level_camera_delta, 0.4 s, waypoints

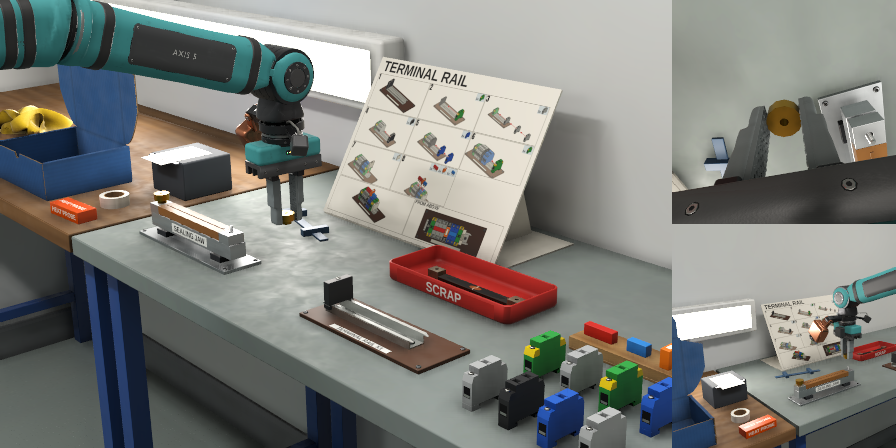R -96 550 1675, 0 100 0, -83 1 -55, 25. Camera 635, -1 32 95, 100 3 0

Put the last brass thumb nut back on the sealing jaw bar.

R456483502499391500475
